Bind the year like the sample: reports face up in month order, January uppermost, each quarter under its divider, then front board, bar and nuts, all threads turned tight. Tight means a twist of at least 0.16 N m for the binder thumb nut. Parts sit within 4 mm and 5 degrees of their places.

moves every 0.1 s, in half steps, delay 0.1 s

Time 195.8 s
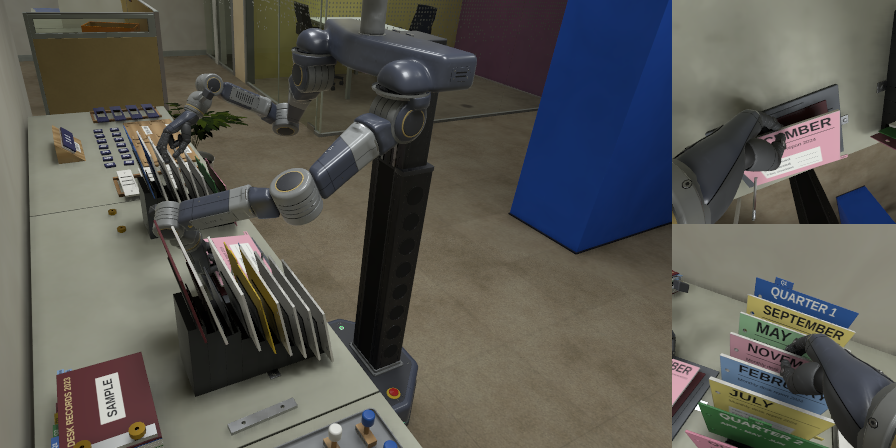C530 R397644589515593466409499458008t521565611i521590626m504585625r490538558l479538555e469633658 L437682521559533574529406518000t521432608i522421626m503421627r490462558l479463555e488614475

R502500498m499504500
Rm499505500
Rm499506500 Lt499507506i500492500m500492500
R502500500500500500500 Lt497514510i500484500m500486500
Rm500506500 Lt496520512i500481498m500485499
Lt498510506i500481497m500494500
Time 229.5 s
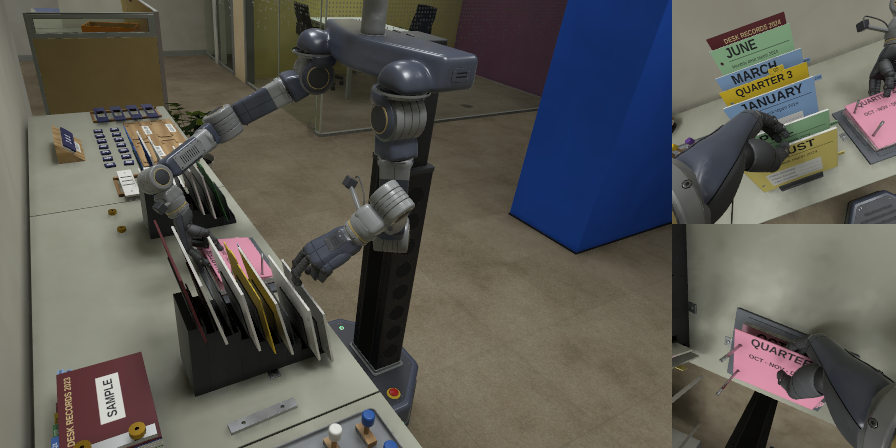C530 R436678522593536506466592481028t517550620i522598626m504589627r490538559l479538555e428619596 L498653464480593531586501551010t518443617i523420626m504417629r490462558l479463555e546656514

Rt503509495i500484502m500492500
Rt502505497m500494500
Ri500492501m500498500
Rm500502500
hold
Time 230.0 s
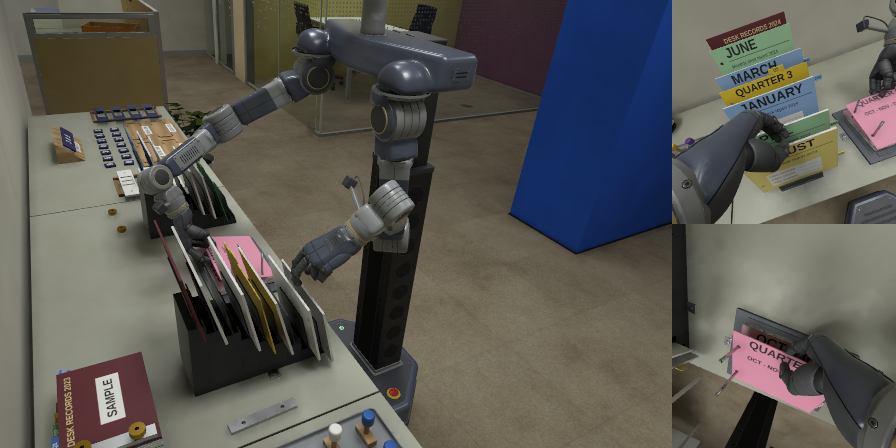C530 R436678522593536506466592481006t520561613i522583628m504583627r490538559l479538555e428619596 L498653464480593531586501551010t518443617i523420626m504417629r490462558l479463555e546656514

hold
hold
R490498494496500506500
R478496488494500514500
R474494488492500516500e492484500
R474494488492500516500
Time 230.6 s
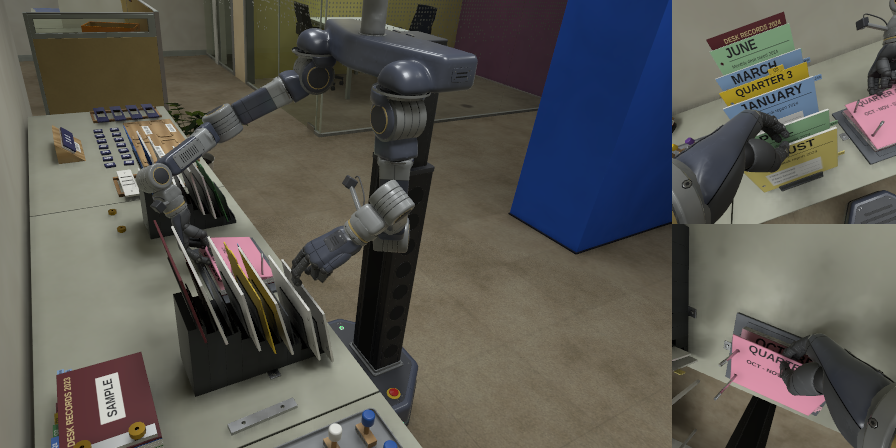C530 R433678521591541506461590479006t520562613i522582628m504585627r490538559l479538555e428618595 L498653464480593531586501551010t518443617i523420626m504417629r490462558l479463555e546656514

R472492488490500518500
R476486490490500520500
R482462498488500524500t500499501
R486438508486500528500t499497503m500501499
R484420520484502530500t499496503e481470564
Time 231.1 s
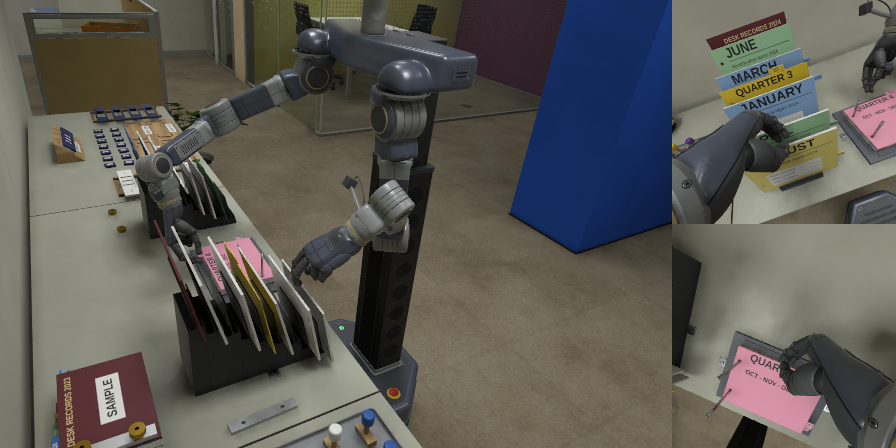C530 R427676518584555502448581471006t520562613i522581628m504585627r490538559l479538555e425614599 L498653464480593531586501551010t518443617i523420626m504417629r490462558l479463555e546656514

R478410530486502528500t499496502m500502498e483464568
R469410543488500524500e487462566
R465414551490500520500t499498501e491462564
R463414555490500518500
R461414557492502516500
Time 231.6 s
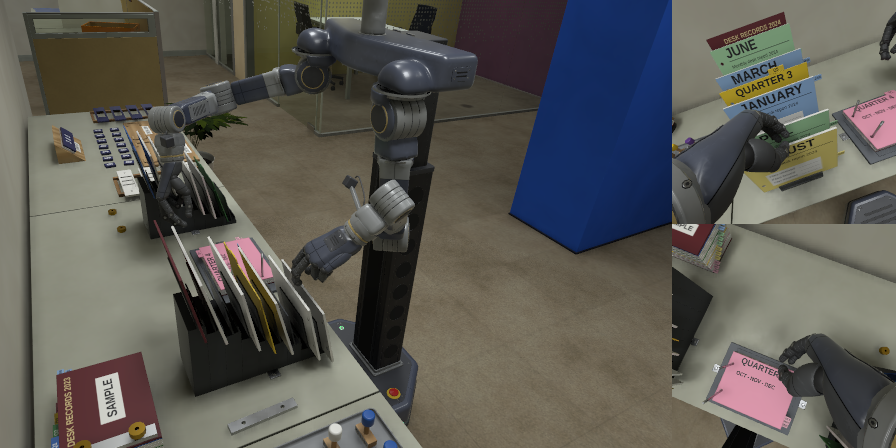C530 R418652526565575492428558462012t519557616i522581628m504587625r490538559l479538555e421605618 L498653464480593531586501551010t518443617i523420626m504417629r490462558l479463555e546656514

R461416559492502516500
R463418557492500516500e507466558
R461420559492500518500e509464554
R457422561492502518500e513470552
R455428565490502520500e519478554
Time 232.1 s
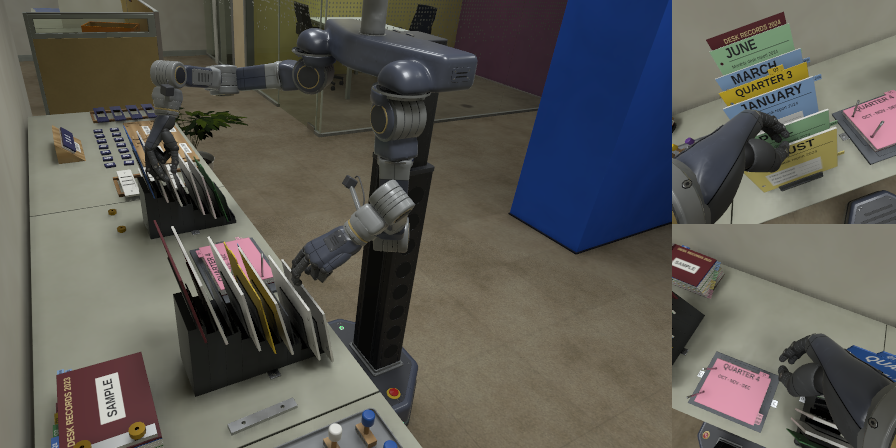C530 R406629542551584484419542459013t519556617i522581628m504587625r490538559l479538555e423596635 L498653464480593531586501551010t518443617i523420626m504417629r490462558l479463555e546656514

R453436571490500522500e525486556
R449446577490500522500e531496559
R445458581488502524500e535506555
R443472583488504526500e543520557
R445488583488502526500e545530549
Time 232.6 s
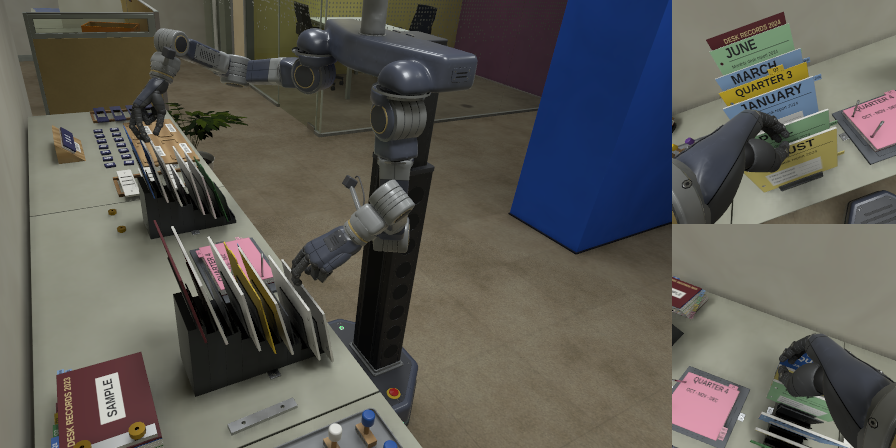C530 R391613562533591474412520457013t519556617i522581628m504587625r490538559l479538555e431593651 L498653464480593531586501551010t518443617i523420626m504417629r490462558l479463555e546656514

R457516577490502522500e549544543
R469538565492502518500e549554533
R487548540496500512500e540550519
R504546516498500506500e528538508
R508530504e516520504
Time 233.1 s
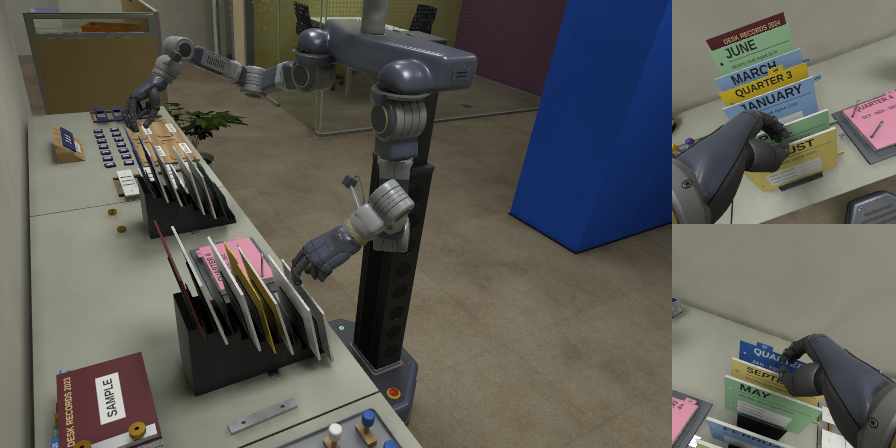C530 R379617579516593466409500458013t519556617i522581628m504587625r490538559l479538555e443605662 L498653464480593531586501551010t518443617i523420626m504417629r490462558l479463555e546656514

hold
hold
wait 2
Rt502509494i499506498
Ri499507498
hold
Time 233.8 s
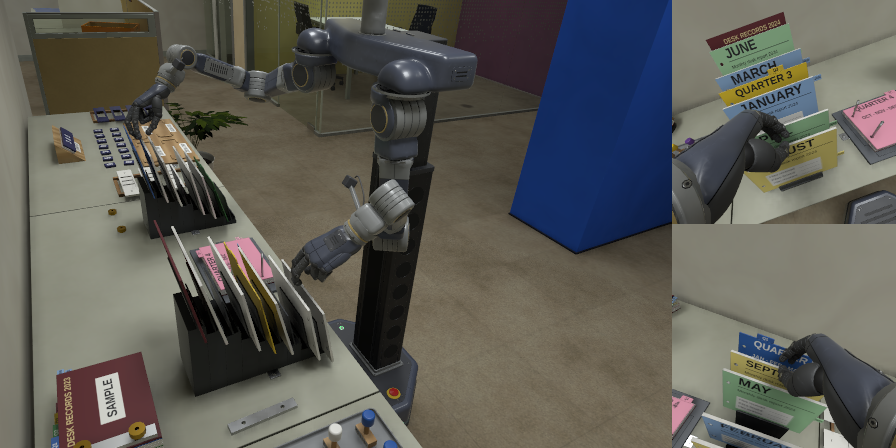C530 R380623580515593466409499458012t519558616i521582627m504587625r490538559l479538555e446607662 L498653464480593531586501551010t518443617i523420626m504417629r490462558l479463555e546656514

Ri500504499
hold
hold
hold
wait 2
R504514502
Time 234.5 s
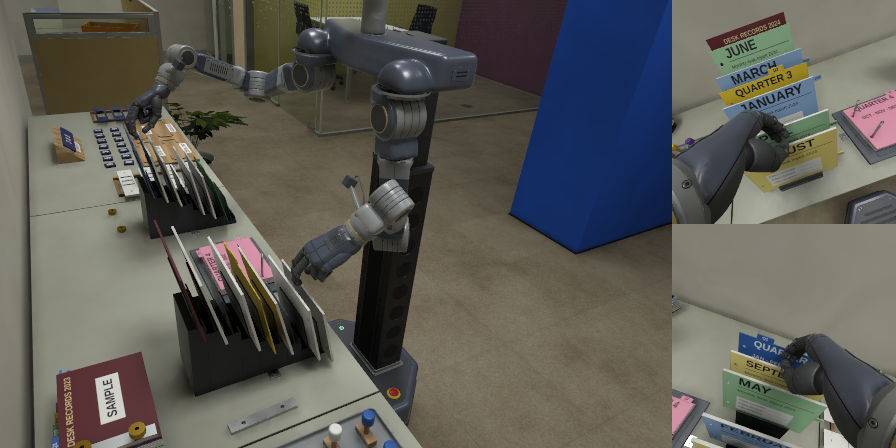C530 R380623580515593466409499458008t521565611i521590625m504587625r490538559l479538555e446607662 L498653464480593531586501551010t518443617i523420626m504417629r490462558l479463555e546656514

R508530504500502500500
R510534504
R508528502
R508526502
R508524502
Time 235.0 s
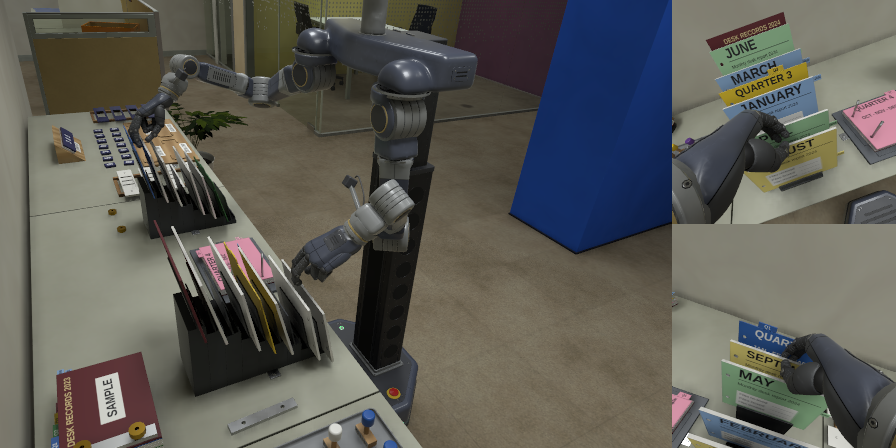C530 R381630581514593465409499459008t521565611i521590625m504587625r490538559l479538555e449612662 L498653464480593531586501551010t518443617i523420626m504417629r490462558l479463555e546656514

R506522502
R504518500
R502510500
R502502500
hold
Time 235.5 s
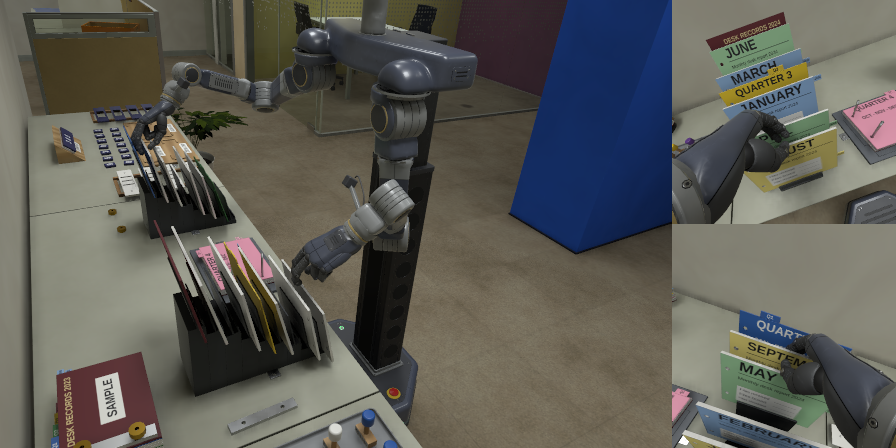C530 R382635582514593465409499459008t521565611i521590625m504587625r490538559l479538555e451616662 L498653464480593531586501551010t518443617i523420626m504417629r490462558l479463555e546656514

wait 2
Rt502507493i500493500m500492500
Ri500485501m500487501
Rt501506495i500485501m500488501
Rt501505496i500486500m500488500
Rt501508493i500484498m500486499
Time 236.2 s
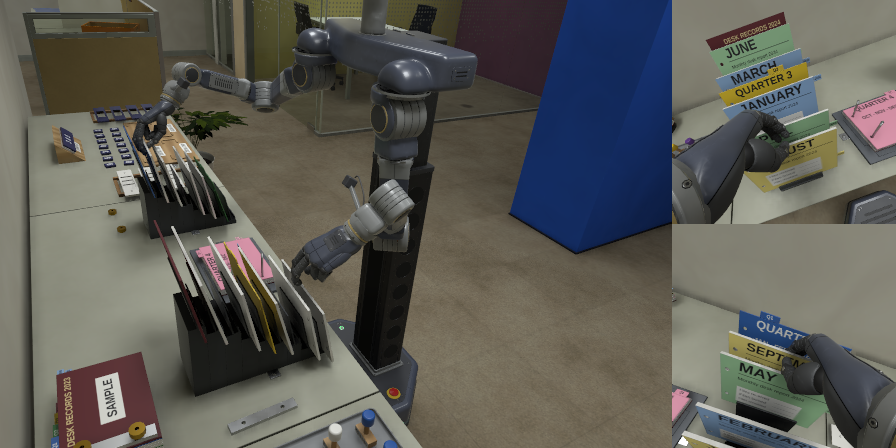C530 R382635581514593465409498459000t522568608i521580626m504579627r490538559l479538555e451616662 L498653464480593531586501551010t518443617i523420626m504417629r490462558l479463555e546656514

Rt502512489i500484498
Rt502513488
Ri500485498
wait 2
R500476498e484478502
R494448494500498498500e472462502
R494420482e460450495
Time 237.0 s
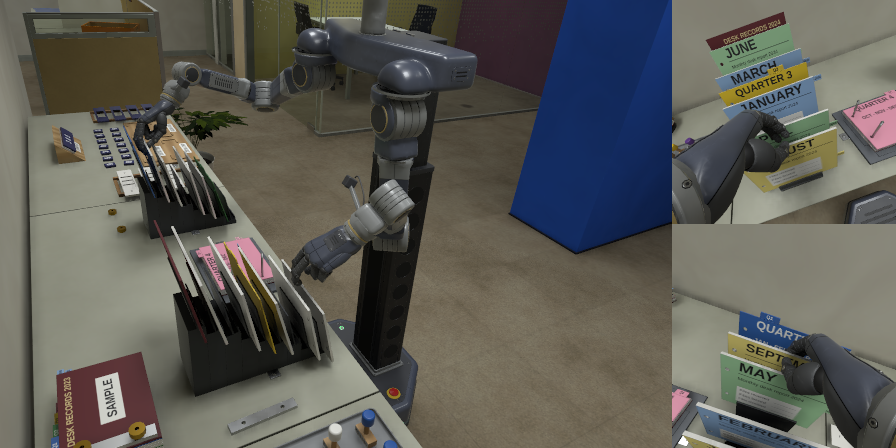C530 R382633581514593465409498459000t522568608i522578626m503578628r490538559l479538555e450614662 L498653464480593531586501551010t518443617i523420626m504417629r490462558l479463555e546656514

R496404472e452438489
R497396466e448432481
R499396462e448432473
R513408456504500492500e451426469
R529424450508500482500e453424463
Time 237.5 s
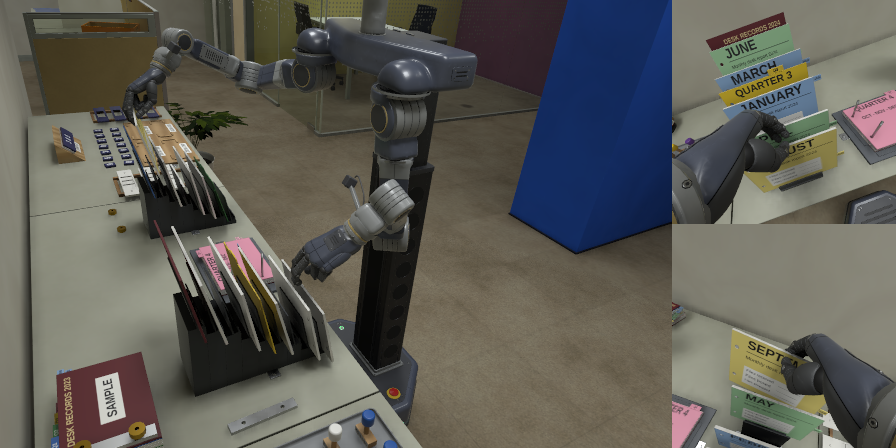C530 R380609574515593466409499458000t523567608i521579626m503576628r490538559l479538555e438598659 L498653464480593531586501551010t518443617i523420626m504417629r490462558l479463555e546656514

R545454449510498474500e457434455
R557480449514498470500
R561492451517498466500
R561494451517498466500
R561494451517498466500
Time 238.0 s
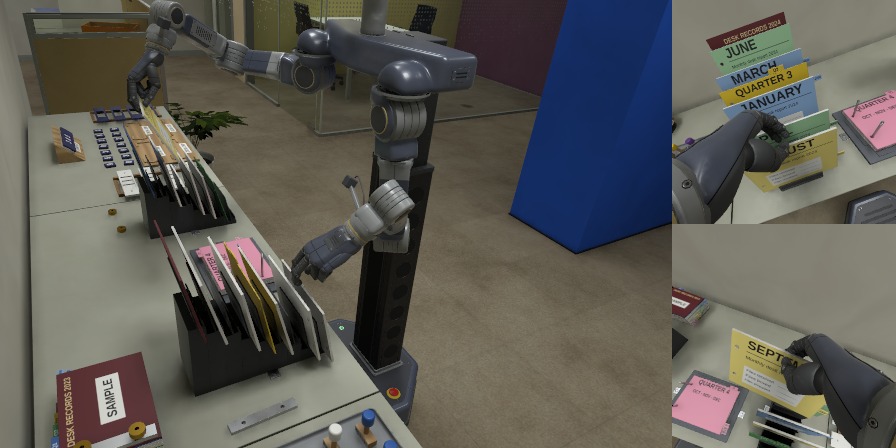C530 R393598561538590477413526458000t523568608i521579626m503576628r490538559l479538555e427582647 L498653464480593531586501551010t518443617i523420626m504417629r490462558l479463555e547657514

R563494451517500466500e475472442
R563494451517500466500e477472436
R561494451517498466500e479480432
R561496451517498466500e485470436
R563498451517498466500e493458446
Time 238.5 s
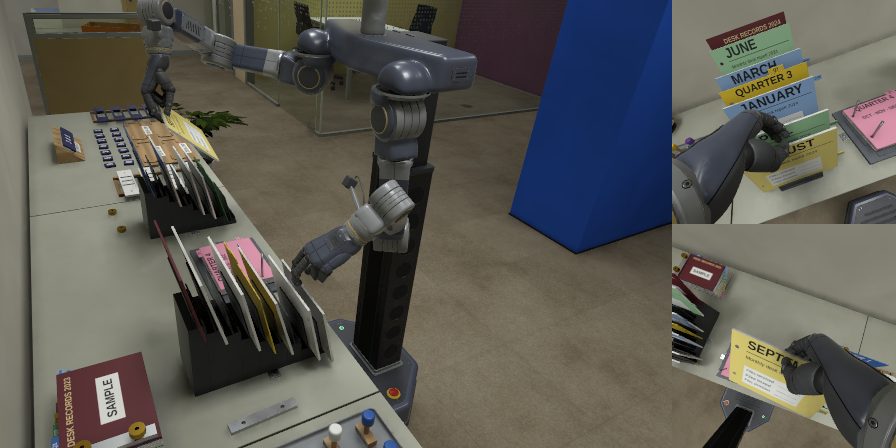C530 R409596549563577489425556464000t523568608i521579626m503576628r490538559l479538555e420575630 L498653464480593531586501551010t518443617i523420626m504417629r490462558l479463555e546656514

R563502453517498466500e495470446
R561510453515498466500e491496436
R557534453517500468500e491526440
R553562455516500470500e491544440
R539586463512500478500e495550458
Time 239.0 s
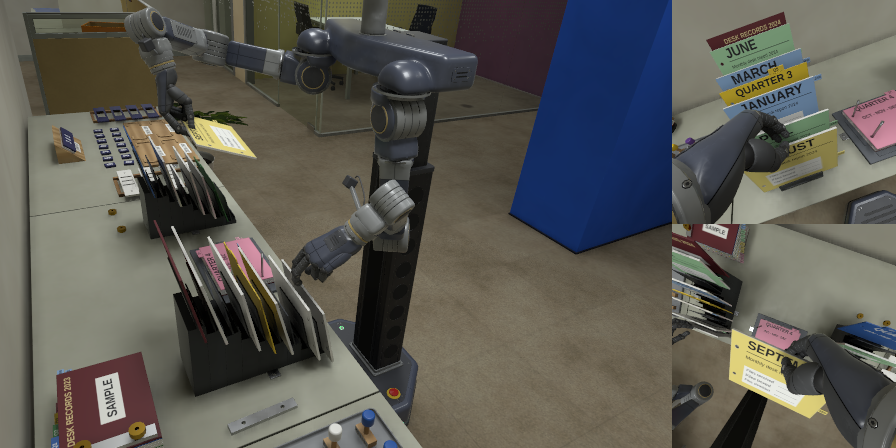C530 R428599534586551502451583475000t523568608i521579626m503576628r490538559l479538555e418571613 L498653464480593531586501551010t518443617i523420626m504417629r490462558l479463555e546656514

R524602474510500486500e497556468
R516606482508500492500e500556478
R512608486506500494500e502552478
R510608486506500496500
R508608484506502496500
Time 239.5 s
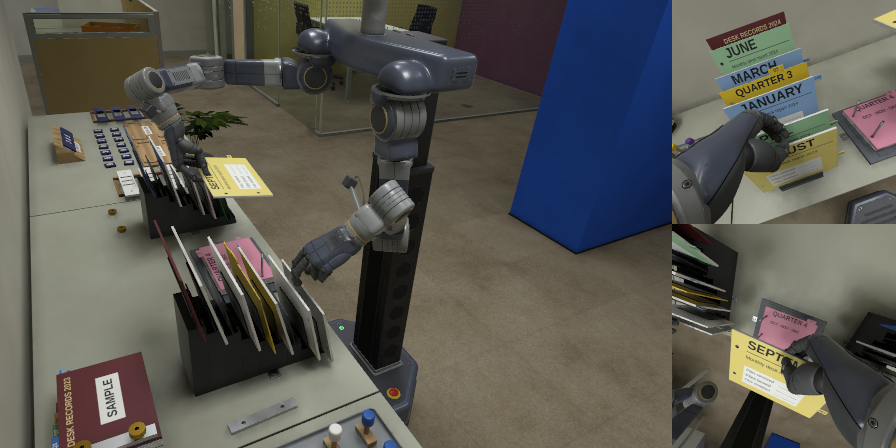C530 R435626527592538507463592483000t523568608i521579626m503576628r490538559l479538555e417585604 L498653464480593531586501551010t518443617i523420626m504417629r490462558l479463555e546656514

R508604484506502496500
R508598488506500498500e512546470
R508582490504500498500e510532470
R506562492504500498500
R504532496
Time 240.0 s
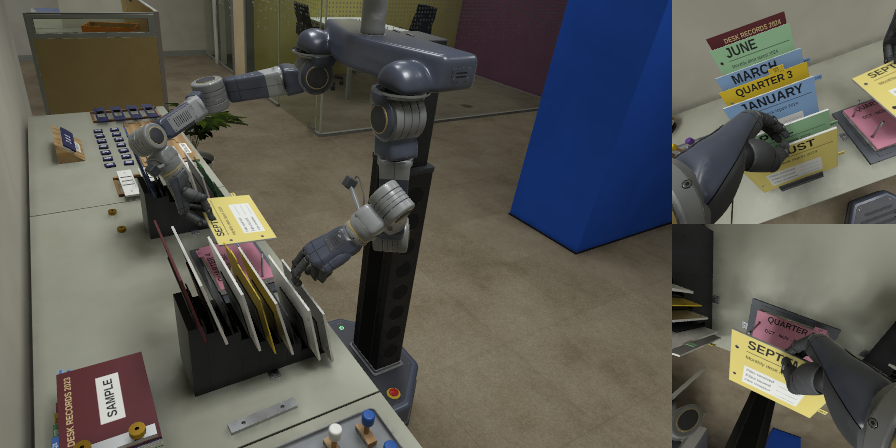C530 R436653523594534508467594489000t523568608i521579626m503576628r490538559l479538555e420599597 L498653464480593531586501551010t518443617i523420626m504417629r490462558l479463555e546656514

hold
R502498502
hold
hold
R500502504498500500500
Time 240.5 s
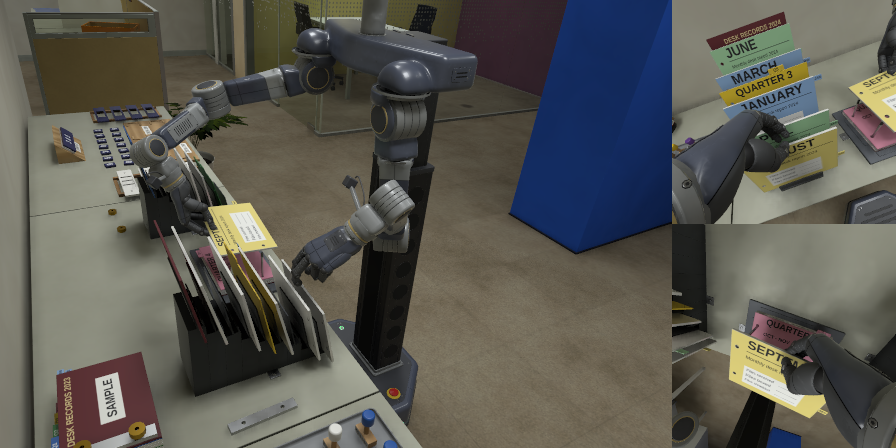C530 R437657522594534509467594490000t523568608i521579626m503576628r490538559l479538555e421601595 L498653464480593531586501551010t518443617i523420626m504417629r490462558l479463555e546656514

R498506504494500500500
R498508504494500502500
R498508506494500502500
R500508506496498500500
R500510504496498500500
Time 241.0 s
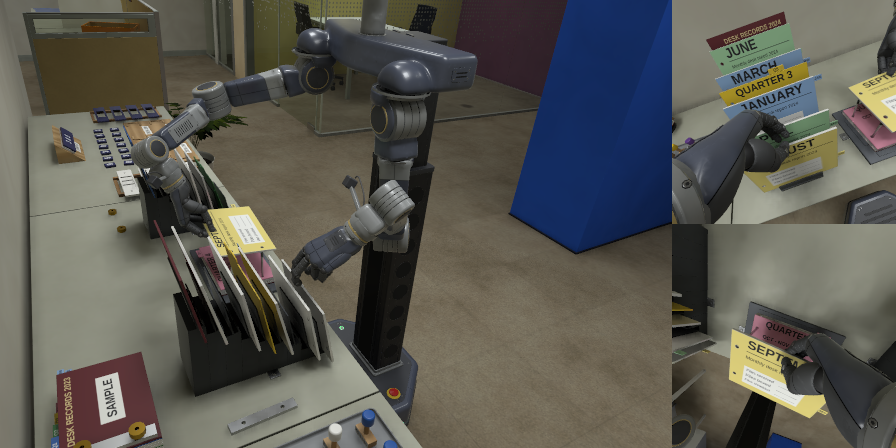C530 R436659522593535507466593486000t523568608i521579626m503576628r490538559l479538555e421602597 L498653464480593531586501551010t518443617i523420626m504417629r490462558l479463555e546656514

R500512502
R502512502
R502512502
R502512502
R502512502
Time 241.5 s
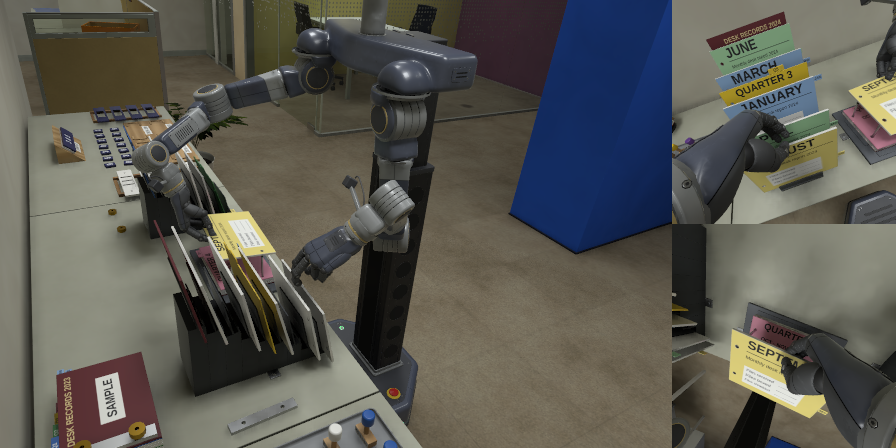C530 R436663523593535508467593484000t523568608i521579626m503576628r490538559l479538555e421604597 L498653464480593531586501551010t518443617i523420626m504417629r490462558l479463555e546656514

R502512502
R502508502
hold
hold
hold
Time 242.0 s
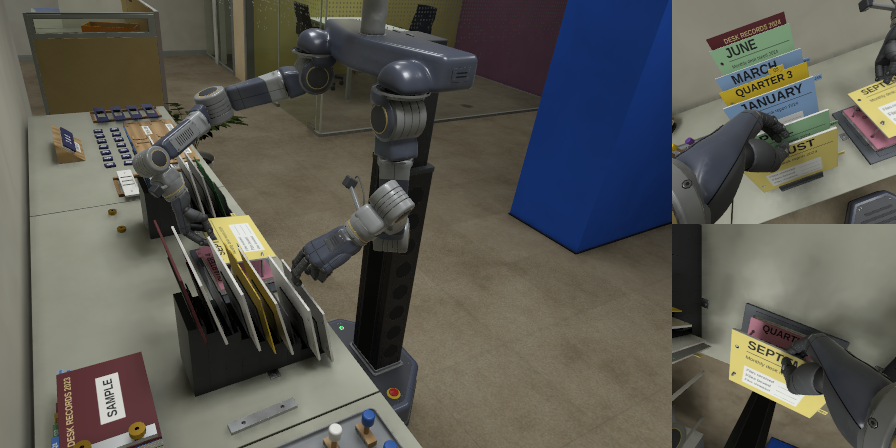C530 R436666523593535508466593484000t523568608i521579626m503576628r490538559l479538555e422606597 L498653464480593531586501551010t518443617i523420626m504417629r490462558l479463555e546656514

Lt502492495i498493499m500496497
Li498491499
Lm500496497
Lt501498498
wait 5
R500514502 L506514502
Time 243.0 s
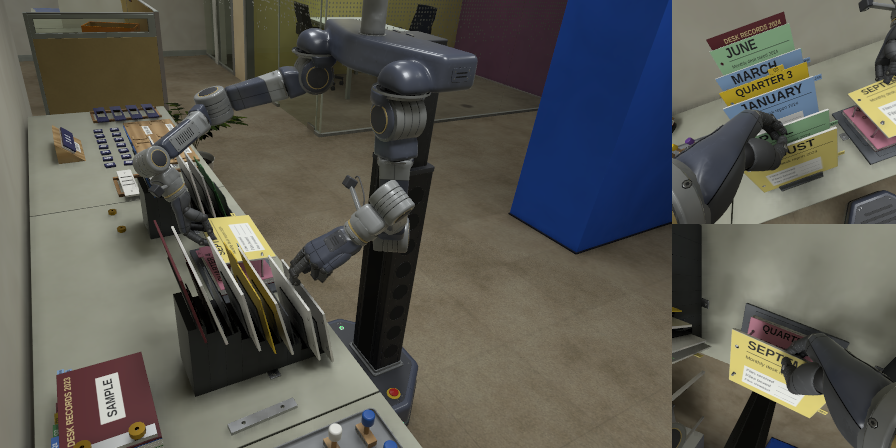C530 R436666523593535508466593484000t523568608i521579626m503576628r490538559l479538555e422606597 L498653464480593531586501551009t521436611i521411625m504413625r490462558l479463555e546656514

R500530502 L510530502
R502538502 L510534504
R502538500e506508484 L508530504
R500534500502498502500e508508482 L506526504
R502528502e508510486 L506524504
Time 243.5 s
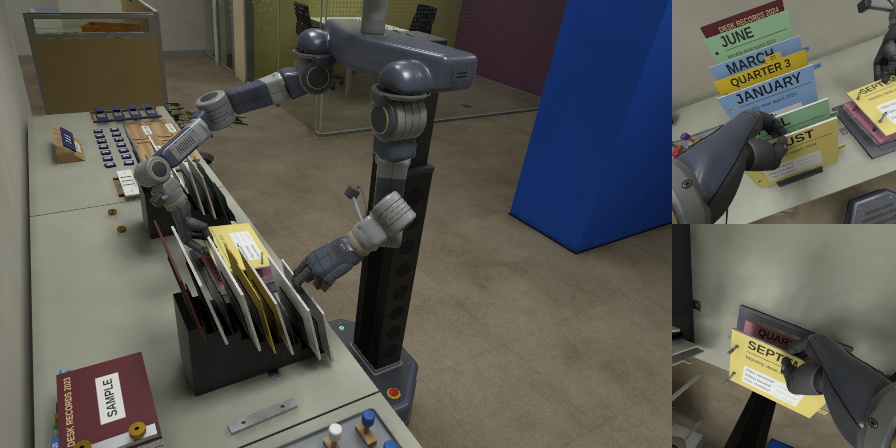C530 R436673523593535508467593484000t523568608i521579626m503576628r490538559l479538555e423609595 L500660464480593532586501551009t521436611i521411625m504413625r490462558l479463555e543656521

R502516502 L506522502m501500501
L504520502
L502512502m501499501
R502498502
Lm499498499
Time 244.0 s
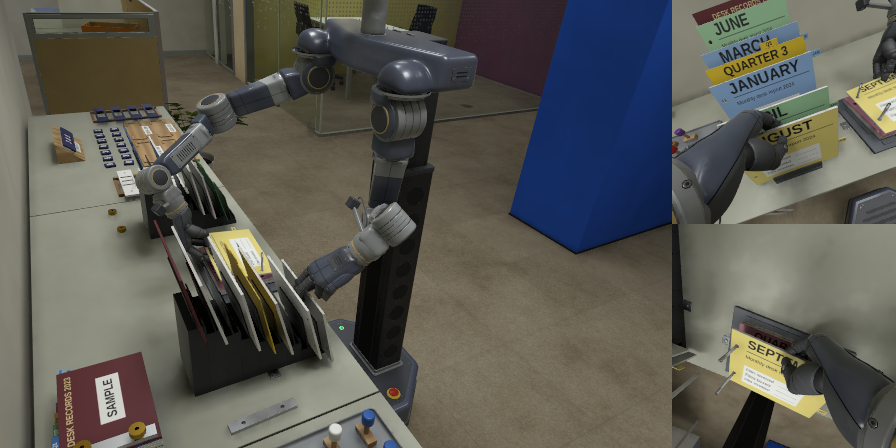C530 R436677523593536509466593484000t523568608i521579626m503576628r490538559l479538555e424610593 L500665464480593532586501551008t521436611i521411625m505414626r490462558l479463555e540656525

Lm498497498
hold
Lm498496499
Lm498495500
Rt496490508i500512500m500514500r500500499 Lm499495501
Rt494483511i500519499m500515500 Lm500494502
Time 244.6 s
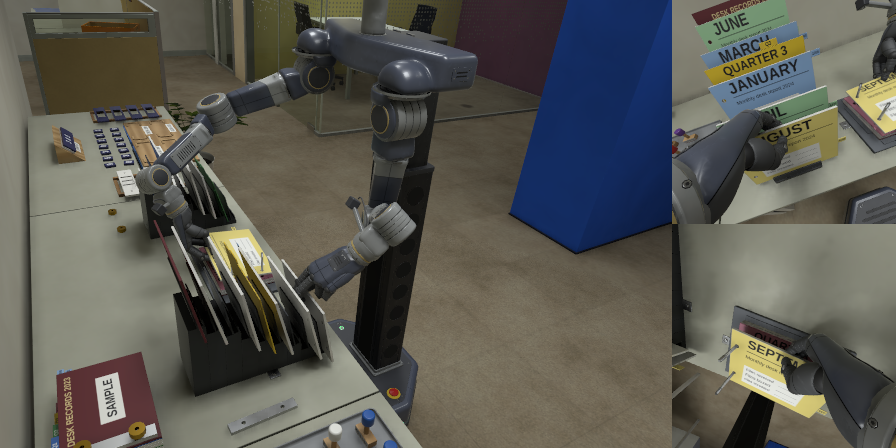C530 R436677523593536509466593484000t523568608i521579626m503576628r490538559l479538555e424610593 L500665465480593531586501551008t521436611i521411625m503414624r490462558l479463555e540656526

Rt493477513i500519498m500516500 Lm502495502
Rt498493504i500517497m500506500 Lm503495502
Rt502506497i500503499m500498500 Lm503497501
Rt504511494i500492501m500493500 L498500502500500500500m503498499
Rt503508495i500489501 Lm501500497
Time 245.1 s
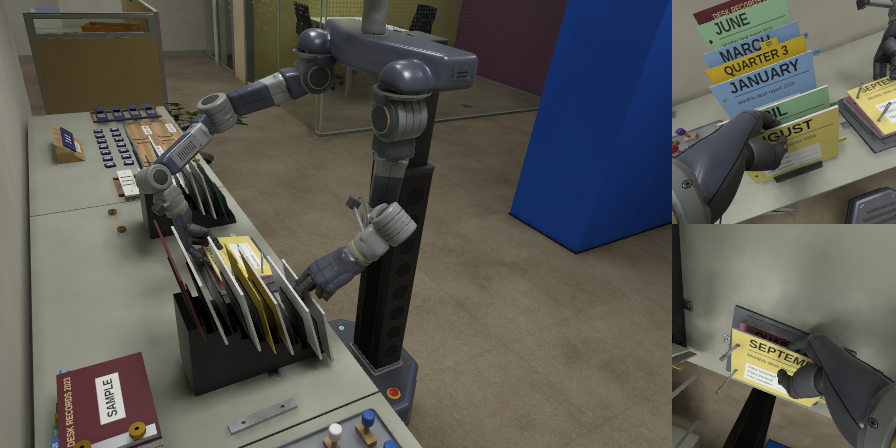C530 R436677523593535509466593485029t517551619i521599625m503591628r490538558l479538555e424610593 L501665464480593531586501552009t521436611i521411625m505412627r490462558l479463555e539656526

Ri500491501m500493500 Lm499499497
Rm500494499 L500498502m497499496
Ri500497500m500495499 Lm496498498
Rt500501500m500497499 Lm495496500
Rm499500500 Lm496495503
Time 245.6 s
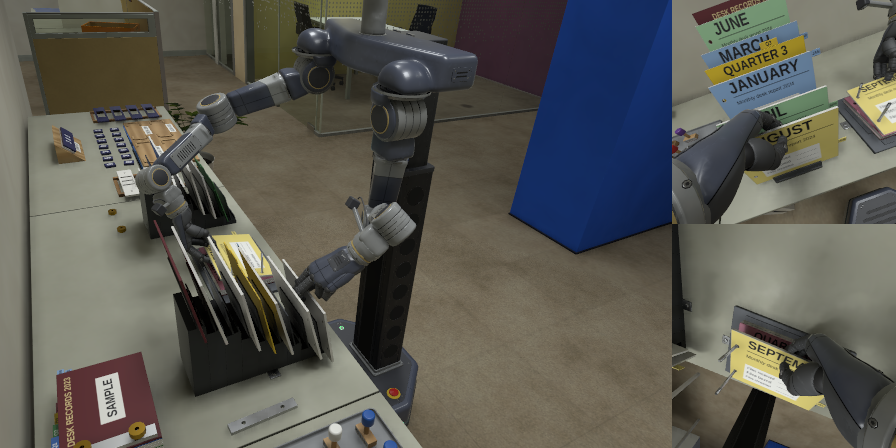C530 R436677523593536509466593485009t520561613i521588626m503582628r490538558l479538555e424610593 L500665465480593531586501552008t521436611i521411625m504415623r490462558l479463555e539656526

Rm500503500 Lm498498503
Rm500506501 Lm502499503
Rm501506501 Lm505498503
Rm500502500 Lm507497502
Rm500498500 Lt502493493i500515500m502506499
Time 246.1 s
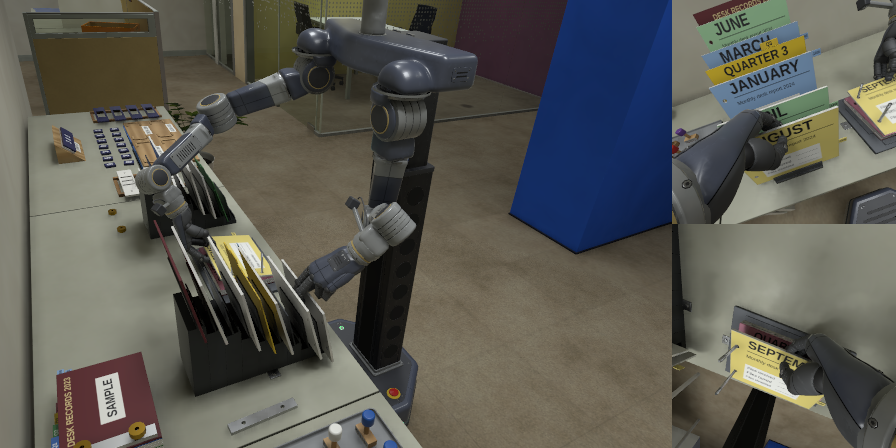C530 R436677523593535509466593485011t520561614i521587626m503588629r490538558l479538555e424610593 L500665464480593531586501552008t521436611i521411625m503414627r490462558l479463555e539656526

Lm499517498
Rm500498500 Li500515500
Lt501493494i500514500m499511499
Lt502489490i500514499
Lt503484486i500514499
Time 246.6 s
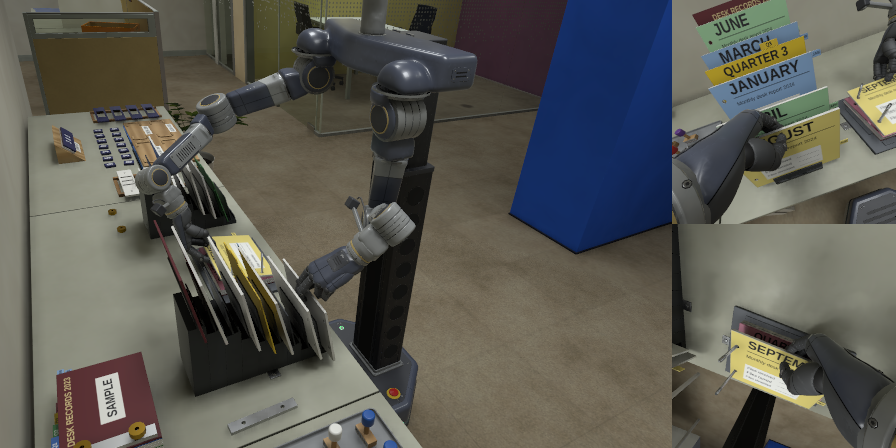C530 R436677523593535509466593485010t520561614i521587626m503586628r490538558l479538555e424610593 L500665464480593531586502551000t522433609i521422626m505422627r490462558l479463555e540656526

hold
hold
Li499515498m500509498
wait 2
R490498496496500506500 L498476500500500500500
R478496490492500512500 L492446496
R474494488492500516500 L486420494
